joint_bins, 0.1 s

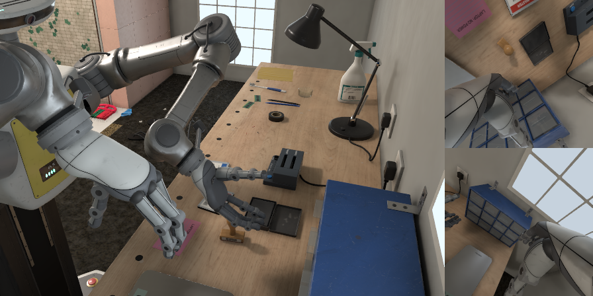R joints 74 80 -26 105 -96 100 -140, 539 -312 1222, 0 0 -100, 100 0 0, 104, tips 9 -10 133, 25 112 135, 7 113 135, -11 113 131. L joints 108 35 -101 123 45 -82 -57, 652 -24 1082, 100 0 0, 0 0 100, 104, tips 9 10 133, 25 -112 135, 7 -112 135, -11 -113 131. Torso joints 668. Camera 771 -640 1585, -27 81 -53, 95 31 0

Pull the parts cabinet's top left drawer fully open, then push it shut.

done
